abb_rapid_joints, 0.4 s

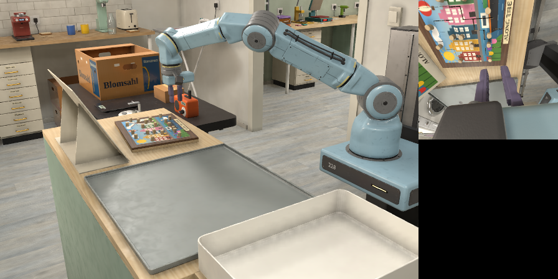R joints 36 57 -30 54 -1 89 1, 509 -499 1008, 0 -1 -100, -100 -3 0, 21. Torso joints 542. Base. Camera 1133 840 1417, -46 -81 -36, -86 50 -2
MoveAbsJ [35.9,56.6,-30.4,53.7,-0.7,89.5,1.3], vmax, fine, tool0;
g_MoveTo 20.6;
Set_torso [542.0];
Set_base [0.0,0.0,0.0];

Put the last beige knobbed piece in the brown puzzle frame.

MoveAbsJ [31.1,49.9,-34.1,56.2,-3.6,96.2,0.1], vmax, fine, tool0;
